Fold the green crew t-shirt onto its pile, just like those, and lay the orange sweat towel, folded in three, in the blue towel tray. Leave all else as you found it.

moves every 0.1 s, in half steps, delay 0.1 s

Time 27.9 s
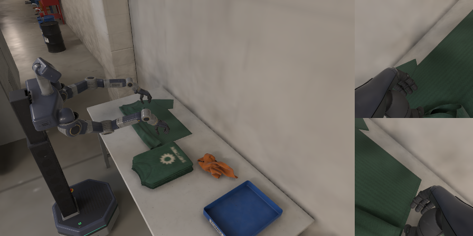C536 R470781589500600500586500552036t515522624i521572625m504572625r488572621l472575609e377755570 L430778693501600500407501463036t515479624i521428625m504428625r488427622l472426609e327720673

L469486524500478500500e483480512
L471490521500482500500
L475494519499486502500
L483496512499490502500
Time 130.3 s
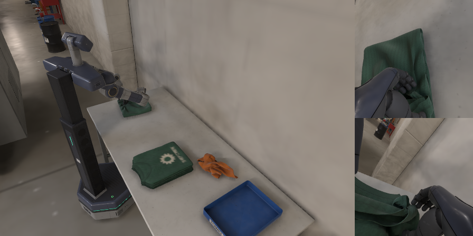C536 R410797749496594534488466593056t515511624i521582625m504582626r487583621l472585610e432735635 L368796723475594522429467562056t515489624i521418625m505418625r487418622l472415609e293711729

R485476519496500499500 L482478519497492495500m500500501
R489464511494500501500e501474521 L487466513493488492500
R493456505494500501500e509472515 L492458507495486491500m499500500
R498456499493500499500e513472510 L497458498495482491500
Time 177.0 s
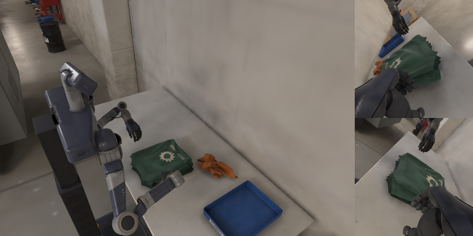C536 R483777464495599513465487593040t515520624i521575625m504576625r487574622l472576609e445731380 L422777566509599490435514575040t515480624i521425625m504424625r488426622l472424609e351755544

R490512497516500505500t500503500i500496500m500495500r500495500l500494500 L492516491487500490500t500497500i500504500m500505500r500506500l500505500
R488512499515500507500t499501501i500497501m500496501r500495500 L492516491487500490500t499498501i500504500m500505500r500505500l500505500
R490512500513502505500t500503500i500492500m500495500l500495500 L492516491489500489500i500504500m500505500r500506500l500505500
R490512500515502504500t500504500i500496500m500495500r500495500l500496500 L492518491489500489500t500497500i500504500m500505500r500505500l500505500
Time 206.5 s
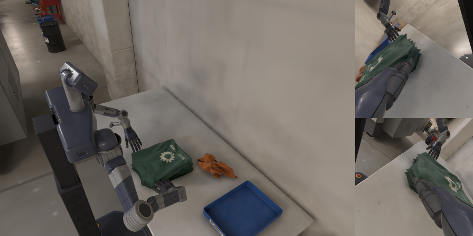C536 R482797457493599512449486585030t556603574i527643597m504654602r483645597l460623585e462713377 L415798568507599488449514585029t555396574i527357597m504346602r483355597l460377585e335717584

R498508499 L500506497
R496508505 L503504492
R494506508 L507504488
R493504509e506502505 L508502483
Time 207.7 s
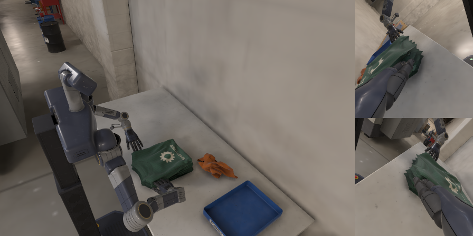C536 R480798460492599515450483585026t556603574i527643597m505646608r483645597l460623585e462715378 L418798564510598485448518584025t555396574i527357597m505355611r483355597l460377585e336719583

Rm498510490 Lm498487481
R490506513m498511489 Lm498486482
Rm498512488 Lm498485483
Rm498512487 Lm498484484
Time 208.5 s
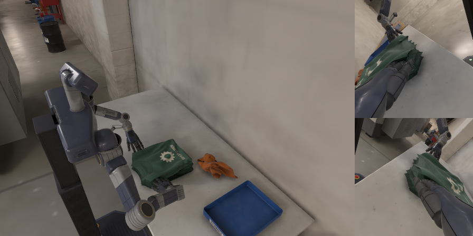C536 R479799462493599512449486585033t556603574i527643597m503660593r482645597l460623585e464714379 L420799561508599487449515585031t555396574i527356596m504343597r483354597l460377585e337719584

Rm501494508r500499501 Lm500505506
Rm501494508 Li500502501m500505505
Rm501494508 Lm500505506r500501501
Rm501494507 Li500502501m501504505
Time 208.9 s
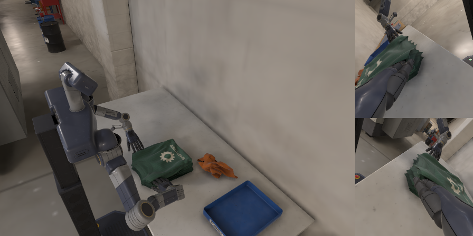C536 R479799462492599512449485585032t556603574i527643597m504657598r482645597l460623585e464714379 L420799561508599487449515585030t555396574i527357596m504345599r482355597l460377585e337718584

Rm501494507 Li500501502m501504506r500501501
Rm501493507r500499501 Li500502503m501505506
Rm502493507 Li500501502r500501502
Rm502493507r500499501
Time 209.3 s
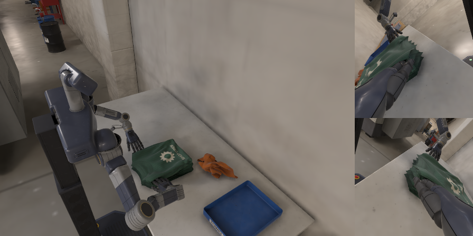C536 R479798462492599513449485585031t556603574i527643597m504655599r482645598l460623585e464714379 L420798561508599487449516585030t555396574i527357597m504345601r482355597l460377585e337719584

Rm502493508 Lm501505506
hold
R502502494 L493502505m501506506r500501501
R505500491m501493508 L493502509r500501500
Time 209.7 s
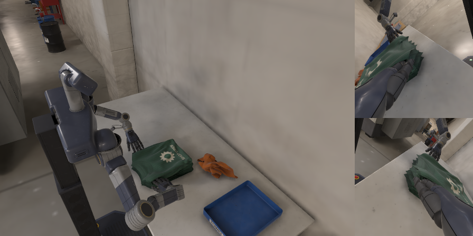C536 R479798462492599513449485585030t556603574i527643597m504654600r482644598l460623585e464714379 L420798561508599486449516585030t555396574i527357597m504346601r482355598l460377585e337718584

R504498488m501493508 L491500511m501506506
R504498488m501493508r500501500 L490498513r501500499
R505496491 L490498515
R505496491 L492498514i500499499m500505505r500499500
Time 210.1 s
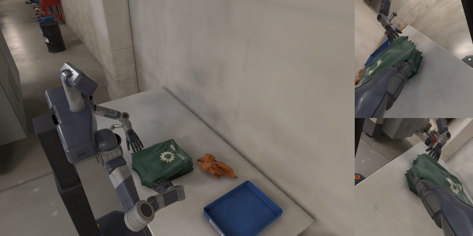C536 R480797460492599513449485585028t556603574i527643597m505650606r482645597l460623585e463713378 L418798563508599487449515585028t555396574i527357598m505347603r483356598l460377585e336718584

R503496492m500498502r500500499 L491498511
Rm499503497r500501499
Rm499505494r500500499 Lm500501502r500500499
Rm499505494 Lm499499500r500499498
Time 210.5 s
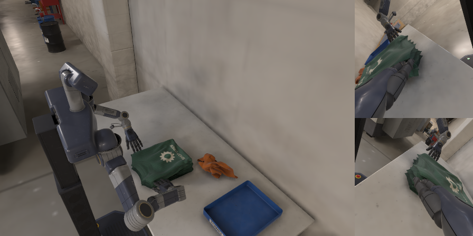C536 R481797459493599512449486585029t556603574i527643597m505651604r482645597l460623585e463713378 L417798565507599488449514585027t555396574i527356597m505350606r482355598l460377585e336717584

Rr500499501 Lm499499499r500499499
Lm499498498r500500501
Lm500498497
Lm500498497r500500499
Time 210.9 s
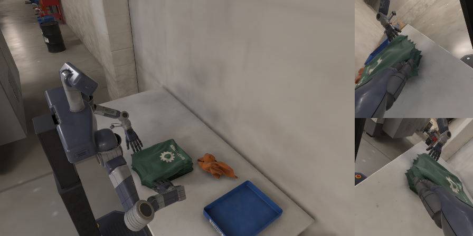C536 R481797459493599512449486585030t556603574i527643597m504653602r482645598l460623585e463713378 L417798565507599488449514585028t555396574i527356597m504349605r482355597l460377585e336717584

Lm500498497
Lm500498498r500500499
Lr500501501
hold
R498498499 L499498502
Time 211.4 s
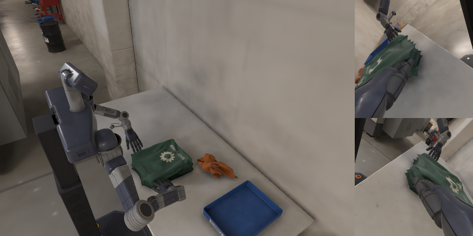C536 R481797459493599512449486585030t556603574i527643597m504653602r482645598l460623585e463713378 L417798565507599488449514585029t555396574i527356597m504347602r482355597l460377585e336717584

R502490494 L495490506
R503478490500502500500 L491480511
R503466487498508499500 L483468515502492501500
R500458484497516498500e486462476 L477458520503484502500e465464496
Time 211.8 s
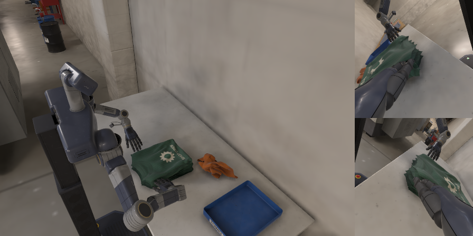C536 R482792457494599511453487587030t556603574i527643597m504653602r482645598l460623585e462710376 L415792568507599489446513583029t555396574i527356597m504346602r482355597l460377585e333715584

R496452482494522498500 L472452523505478504500e458456492
R494450482494524498500 L470450525505476504500e454456487
R494452488494524498500 L472452523505474504500
R495454493494526498500 L476456521505474504500
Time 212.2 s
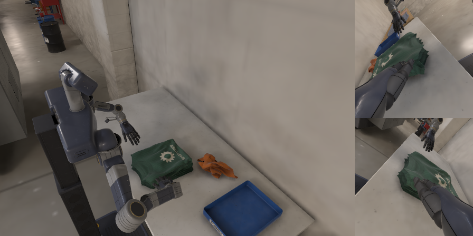C536 R481781454497600507469492595030t556603574i527643597m504653602r482645598l460623585e457699370 L409782573506600494431508572029t555396574i527356597m504346602r482355597l460377585e323705581

R495458496494526498500 L481460521505474504500
R497460500496526499500 L485464519502474504500
R496462505497526500500 L485466516502474504500
R495464506496526499500e497450495 L486468517502474504500e477462487
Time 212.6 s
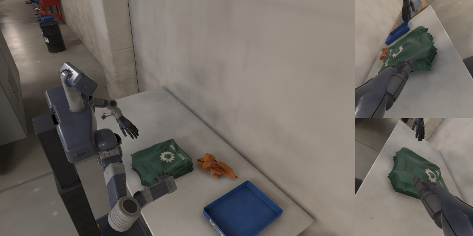C536 R481772454499600504489496599030t556603574i527643597m504653602r482645598l460623585e453690367 L406774578503600497418504556029t555396574i527356597m504346602r482355597l460377585e316698577

R492466507496526499500 L488470516502476504500
R491470511496524499500 L490472515503476502500
R492474514496524499500e520442513 L493478512503476502500
R492476514498522499500e525436520 L495482509500478503500
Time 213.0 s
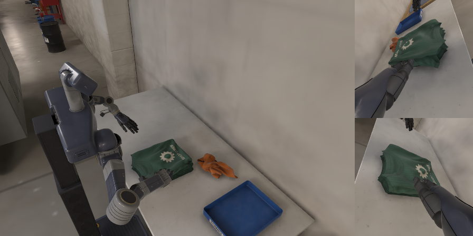C536 R479766457500600501508499600030t556603574i527643597m504653602r482645598l460623585e455678368 L404768581501600499408501540029t555396574i527356597m504346602r482355597l460377585e312691574

R493482512498518499500e527444524 L497486508500482503500
R494488511498512499500e526456523 L498490506502488501500
R497492508500506500500e516474515 L499496502502494501500
Re505490504
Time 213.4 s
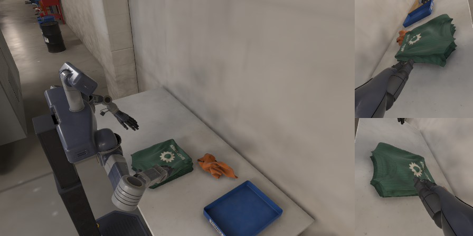C536 R479764459500600500516500599030t556603574i527643597m504653602r482645598l460623585e460667372 L404767583500600500406500533029t555396574i527356597m504346602r482355597l460377585e312688574

hold
R497500498
hold
Rt508494503i499496504m500498502
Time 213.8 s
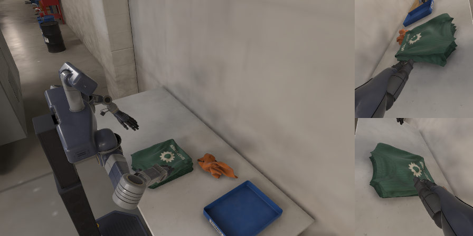C536 R478764459500600500516500599030t556603574i527643597m504653602r482645598l460623585e460667372 L404767582500600500406500533029t555396574i527356597m504346602r482355597l460377585e312688574

Rt522471518i497490511m500489510r501495505l501499501
Rt516441537i495475521m500478517r503488512l503495506
Rt484417545i496473520m499468517r504477518l507488513
Rt445413533i497474516m499469514r504475516l509487513
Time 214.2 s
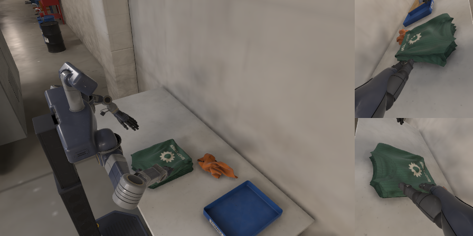C536 R478764459500600500516500599062t573549610i522621617m504631618r485632610l464618591e460667372 L404767582500600500406500533029t555396574i527356597m504346602r482355597l460377585e312688574

Rt445440514m500478507r502480511l508486511
Rt468468500m500487503r501486506l505492506
Rt489487497i500498501r501491503
R497500500t493497499i500499500m500495500r501493501l501498501
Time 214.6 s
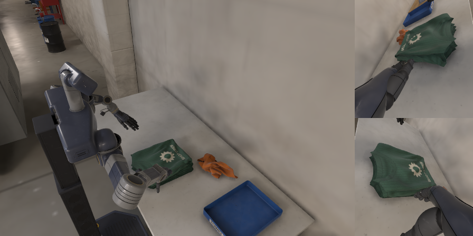C536 R478764459500600500516500599096t520488623i521605624m504607625r487608621l471605602e460667372 L404767582500600500406500533029t555396574i527356597m504346602r482355597l460377585e312688574

R490500513500498500500r500496500 L499504502500504497500
R483498528500494500500t496503501i500498501m500497500r500496500l501498501e531500519 L498508506500508497500
R476500547499488502500t499503501i500495501m500499500r500496500l500498502e541528519 L496514512497512498500
R468502561497486500500t500511503i500490502m500497500r500493500l500495503e550550521 L495520513498516496500
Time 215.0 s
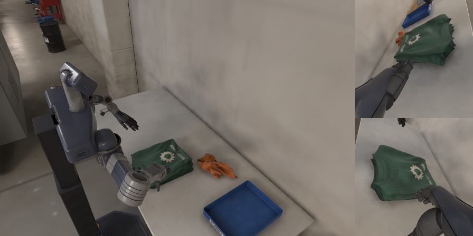C536 R474764467499600499509501600096t515491624i521600626m504604625r488603621l472602603e467669375 L404769584502600498408502540029t555396574i527356597m504346602r482355597l460377585e312691574

R463502570498484499500t500506500i500495500m500495500l500498501e557564534 L497526513498520496500
R462502574498482499500i500497500m500492500r500495500l500496502 L499528512497522495500
R458504576498482499500t500500499i500498499m500495500r500495500l500497502 L500530510497522495500
R458506576498482499500t500503500i500496500m500495500r500494500l500495502 L498532509497522495500
